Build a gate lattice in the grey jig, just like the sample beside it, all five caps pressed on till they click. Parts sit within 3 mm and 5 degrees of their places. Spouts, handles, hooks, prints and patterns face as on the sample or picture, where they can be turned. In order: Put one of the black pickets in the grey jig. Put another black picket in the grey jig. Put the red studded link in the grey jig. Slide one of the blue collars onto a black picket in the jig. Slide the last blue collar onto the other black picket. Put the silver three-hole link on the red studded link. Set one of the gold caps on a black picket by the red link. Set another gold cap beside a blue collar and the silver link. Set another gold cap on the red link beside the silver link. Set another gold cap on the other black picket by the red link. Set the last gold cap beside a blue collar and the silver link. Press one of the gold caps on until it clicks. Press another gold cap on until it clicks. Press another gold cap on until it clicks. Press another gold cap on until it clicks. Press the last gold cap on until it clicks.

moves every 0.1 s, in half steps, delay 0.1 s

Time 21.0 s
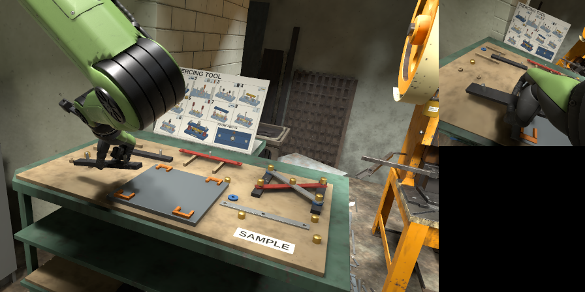C519 R436583444477597509541501591011t517528607i518563609m507545562r490543556e475513356

R540484503497538508500
R549490500496542506500
R557494497497544503500
R559496496499546503500
R561498495500546500500
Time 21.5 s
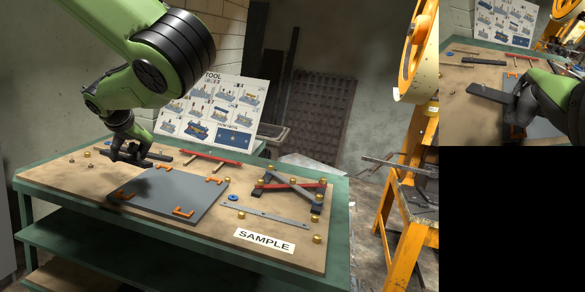C519 R447579444475596515571508570011t517528607i518563609m507545562r490543556e483504363

R564498494501546497500
R565500491503546497500
R566500489505546496500
R568500486507546495500
R567500484509546494500
